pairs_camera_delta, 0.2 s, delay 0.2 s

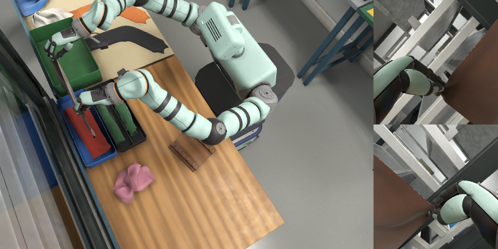R -424 -218 926, -55 56 62, -68 12 -72, 0, tips 13 39 102, 17 46 105, 4 45 103. L -319 -42 857, -60 49 63, 73 1 69, 0, tips 13 -38 105, 18 -43 106, 3 -35 103. Base. Camera 1938, 8 -40 -91

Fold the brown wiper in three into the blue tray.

R: position x=-9 y=+8 z=+4 thumb thumb_x=+3 thumb_y=+14 thumb_z=-7 index index_x=-1 index_y=-13 index_z=-6 middle middle_x=+0 middle_y=-4 middle_z=-2 | L: position x=-5 y=+5 z=+2 grip=+1 thumb thumb_x=+3 thumb_y=-22 thumb_z=-11 index index_x=-3 index_y=+18 index_z=-9 middle middle_x=+1 middle_y=+3 middle_z=-2
